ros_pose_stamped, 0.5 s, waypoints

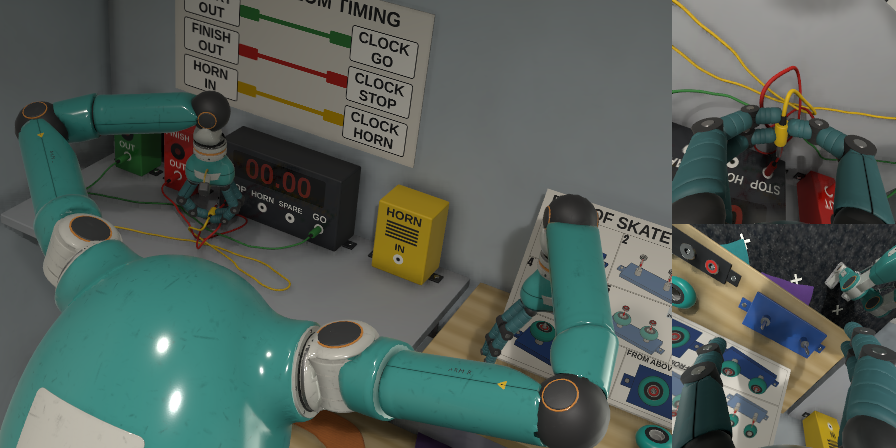R 332 -438 145, 0 1 -100, -57 82 1, 126, tips 0 -75 146, 12 74 147, -12 74 147. L 451 245 66, 6 3 -100, -41 91 0, 5, tips 0 11 128, 12 -9 130, -12 -14 129. Base. Camera -852 -671 1051, 76 38 -52, 49 -87 8
right_pose: {position: {x: 0.3318, y: -0.4375, z: 0.1450}, orientation: {x: 0.297, y: -0.955, z: -0.004, w: 0.001}}
right_gripper: {position: 0.1261}
right_thumb: {thumb_x: 0.0000, thumb_y: -0.0749, thumb_z: 0.1456}
right_index: {index_x: 0.0115, index_y: 0.0737, index_z: 0.1467}
right_middle: {middle_x: -0.0115, middle_y: 0.0736, middle_z: 0.1467}
left_pose: {position: {x: 0.4512, y: 0.2453, z: 0.0661}, orientation: {x: -0.211, y: 0.977, z: 0.006, w: 0.033}}
left_gripper: {position: 0.0054}
left_thumb: {thumb_x: 0.0000, thumb_y: 0.0108, thumb_z: 0.1278}
left_index: {index_x: 0.0115, index_y: -0.0090, index_z: 0.1298}
left_middle: {middle_x: -0.0115, middle_y: -0.0142, middle_z: 0.1287}
base: {forward: 0.0000, left: 0.0000, turn_left: 0.000}

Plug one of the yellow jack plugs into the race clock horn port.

right_pose: {position: {x: 0.3318, y: -0.4375, z: 0.1449}, orientation: {x: 0.297, y: -0.955, z: -0.005, w: 0.001}}
left_pose: {position: {x: 0.4839, y: 0.2157, z: 0.0329}, orientation: {x: 0.051, y: 0.998, z: -0.003, w: 0.034}}
left_gripper: {position: 0.0000}
left_thumb: {thumb_x: 0.0000, thumb_y: -0.0039, thumb_z: 0.1183}
left_index: {index_x: 0.0115, index_y: 0.0044, index_z: 0.1219}
left_middle: {middle_x: -0.0115, middle_y: -0.0023, middle_z: 0.1230}
